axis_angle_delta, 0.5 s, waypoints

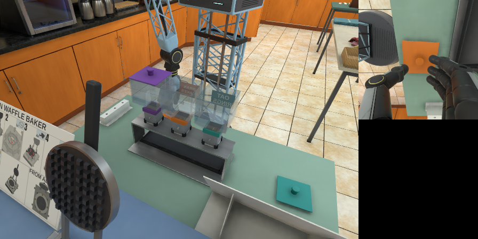R 443 103 92, -1 0 -100, 98 20 -1, 47, tips 0 -37 176, 30 34 178, 0 34 178, -30 34 178. Camera 1123 800 732, -58 -54 -61, -69 72 2

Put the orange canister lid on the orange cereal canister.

position: 0.1 0.3 -3.9; rotation: 0.37 -0.51 0.78 0.3; gripper: 4.7; thumb: 0.0 0.1 0.0; index: 0.0 -0.1 0.0; middle: 0.0 -0.1 0.0; ring: 0.0 0.0 0.1
